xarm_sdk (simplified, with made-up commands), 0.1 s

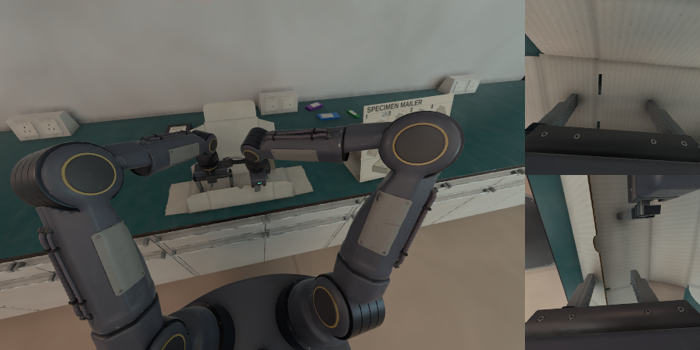R 461 -74 70, 26 -1 -97, 97 -2 26, 57. L 509 78 15, 1 0 -100, -2 -100 0, 110. Base. Camera 48 -16 574, 65 -13 -75, -20 -98 0
right.set_servo_cartesian([461.0, -74.3, 70.4, 165.1, 0.1, 88.9])
right.set_gripper_position(440)
left.set_servo_cartesian([508.6, 78.3, 14.8, 180.0, -0.4, -1.1])
left.set_gripper_position(847)
base.move(0.0, 0.0, 0.0)

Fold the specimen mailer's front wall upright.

right.set_servo_cartesian([479.8, -74.5, 53.7, 169.7, 0.0, 88.9])
right.set_gripper_position(435)
left.set_servo_cartesian([507.4, 79.1, 5.2, 180.0, 0.0, -1.9])
